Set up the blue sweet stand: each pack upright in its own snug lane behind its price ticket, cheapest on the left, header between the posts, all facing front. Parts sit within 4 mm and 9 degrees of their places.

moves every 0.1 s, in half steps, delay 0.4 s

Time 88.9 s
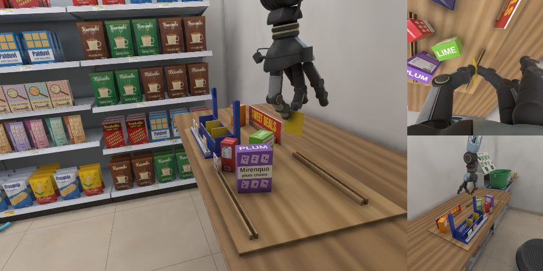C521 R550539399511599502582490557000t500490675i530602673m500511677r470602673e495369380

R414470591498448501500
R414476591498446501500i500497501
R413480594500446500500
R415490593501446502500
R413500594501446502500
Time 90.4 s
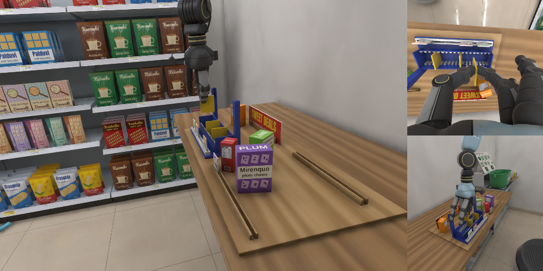C521 R495541458502599510477491597000t500490675i530594676m500511677r470594676e471367407

hold
R500500500
R500496500
R500480500
R502458499500502500500
R507436493500506500500
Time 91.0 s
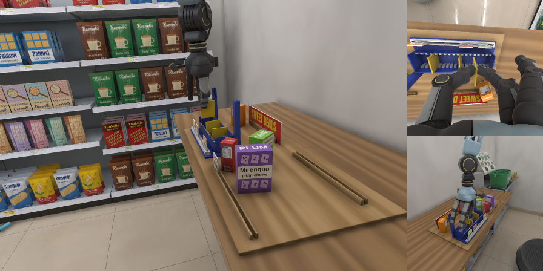C521 R495545458502599511477490597000t500490675i530594676m500511677r470594676e472372407

R520424483500514500500
R549432459500532500500e497438473
R577448439500552500500e509454470
R594476425500562500500e523478469
R600498419500566500500
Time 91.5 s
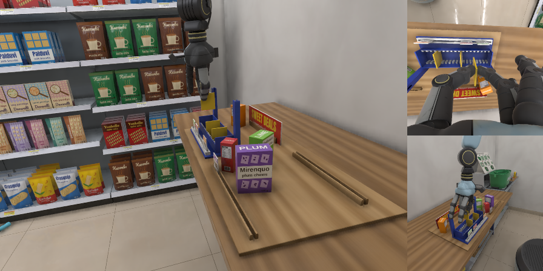C521 R496535457503599511480490597000t500490675i530594676m500511677r470594676e471365405

R601518416500568500500
R597524418500568500500
R596534419500566500500
R598540420499566498500
R595546422499564498500
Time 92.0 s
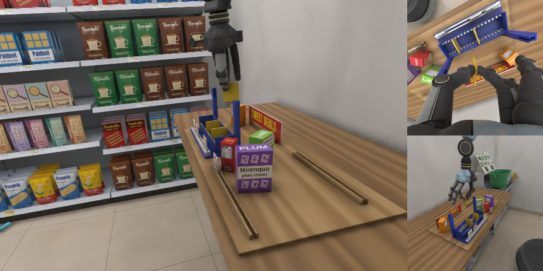C521 R518527440508599509529489595000t500490675i530594676m500511677r470594676e474355398

R592550424501562497500
R585552429501558497500
R578554436501552497500
R565554446499544498500
R551552458499536498500
